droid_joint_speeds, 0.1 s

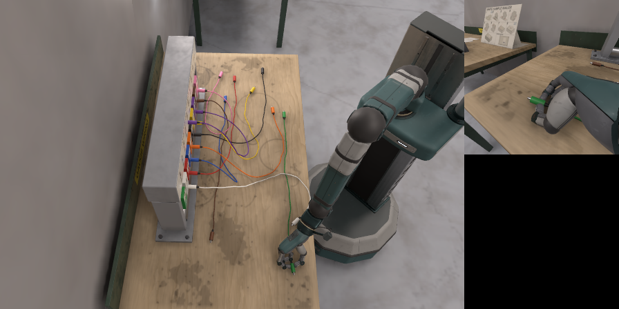R joints -8 67 102 -41 53, 662 118 -4, 34 53 -77, 85 -53 1, 2, tips 18 34 105, 19 58 107, 7 44 69. Torso joints 703. Base. Camera 1082 281 1340, -36 -40 -84, -74 67 0

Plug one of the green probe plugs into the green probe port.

[0.01, -0.11, 0.08, 0.03, 0.00, 1.00, 0.000, 0.031, -0.010, 0.000, -0.030, -0.019, 0.000, 0.000, -0.010, 0.001, 0.000, 0.000, 0.00]
